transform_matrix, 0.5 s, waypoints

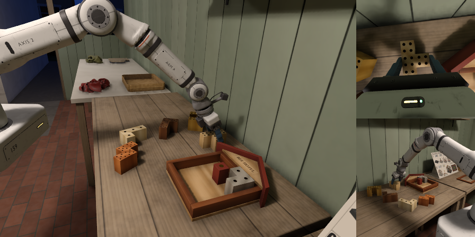R 822 131 55, 43 12 -89, 25 -97 0, 70. Camera 582 -619 459, 10 91 -40, 99 -10 4
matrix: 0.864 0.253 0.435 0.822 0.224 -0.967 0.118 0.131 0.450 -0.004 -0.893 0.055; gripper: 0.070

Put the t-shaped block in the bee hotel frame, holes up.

matrix: 0.864 0.254 0.435 0.806 0.225 -0.967 0.118 0.107 0.450 -0.004 -0.893 0.120; gripper: 0.061
